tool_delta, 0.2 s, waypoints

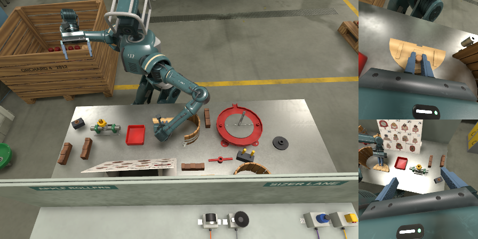R -569 671 865, 16 65 -74, -92 -17 -35, 110. L -143 1070 679, -1 63 78, 100 0 2, 15. Base. Camera 1116, -4 84 55, 100 5 0

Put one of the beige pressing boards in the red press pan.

R500500500 L517501481499499500485 B500500500
